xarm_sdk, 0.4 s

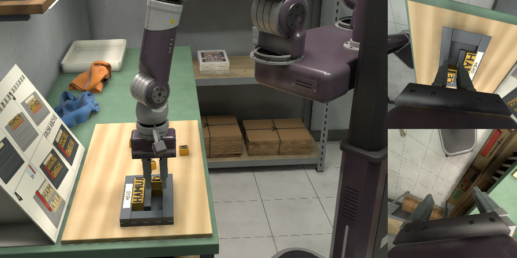R 330 -115 200, 0 0 -100, 0 100 0, 94. L 104 552 77, 1 -1 -100, 66 76 0, 24. Base. Camera -659 1137 675, 66 -61 -44, -69 -73 -2
right.set_servo_cartesian([329.6, -114.9, 200.0, -179.9, -0.1, -180.0])
right.set_gripper_position(850)
left.set_servo_cartesian([103.6, 551.6, 76.7, -179.9, 0.5, 139.1])
left.set_gripper_position(220)
base.move(0.0, 0.0, 0.0)

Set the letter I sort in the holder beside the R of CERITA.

right.set_servo_cartesian([329.8, -115.1, 200.0, -180.0, -0.1, -180.0])
left.set_servo_cartesian([103.4, 552.6, 75.6, -179.8, 0.5, 138.9])
left.set_gripper_position(95)
